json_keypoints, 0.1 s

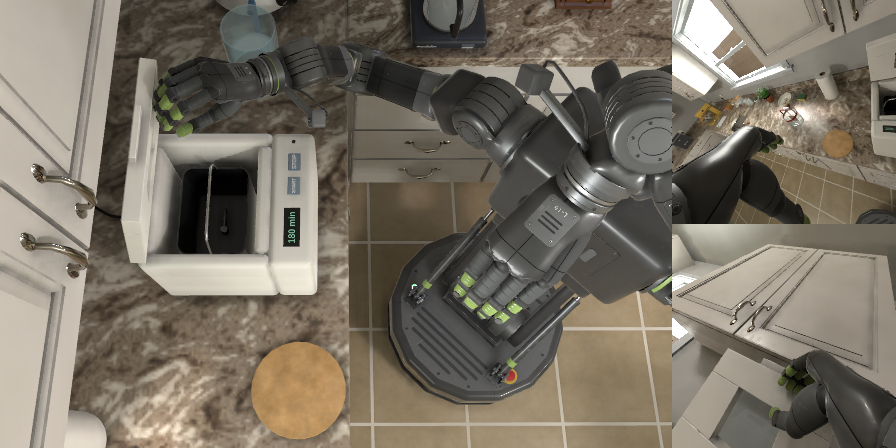R 418 -514 1332, 93 -22 -30, 29 -7 95, 31, tips 15 24 124, 21 70 125, 4 70 125, -12 70 122, -28 73 109. L 297 -48 1485, 0 0 -100, -100 0 0, 96, tips 15 12 123, 21 -106 124, 4 -106 125, -13 -107 122, -28 -104 102. Camera 562 -39 2166, -23 -23 -95, -71 71 0
{"right": {"points": [306.6, -487.4, 1367.9, 410.6, -511.9, 1307.5, 425.6, -515.3, 1356.6], "thumb": [14.8, 23.7, 123.9], "index": [21.0, 70.0, 125.2], "middle": [4.1, 70.4, 125.0], "ring": [-12.3, 69.9, 121.7], "little": [-27.5, 72.7, 109.1]}, "left": {"points": [296.9, -48.5, 1605.1, 239.1, -48.5, 1485.0, 355.1, -48.4, 1485.2], "thumb": [15.0, 12.0, 123.1], "index": [21.1, -105.6, 124.2], "middle": [4.0, -106.2, 125.3], "ring": [-12.6, -106.9, 121.5], "little": [-28.2, -104.4, 102.2]}}

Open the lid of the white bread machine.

{"right": {"points": [329.9, -511.5, 1372.3, 433.2, -536.0, 1310.7, 448.6, -539.6, 1359.3], "thumb": [15.0, 23.7, 123.9], "index": [21.0, 70.0, 125.0], "middle": [4.1, 70.3, 125.5], "ring": [-12.4, 70.3, 121.8], "little": [-27.5, 72.6, 109.1]}, "left": {"points": [297.1, -48.4, 1605.1, 239.2, -48.6, 1485.0, 355.2, -48.5, 1485.1]}}
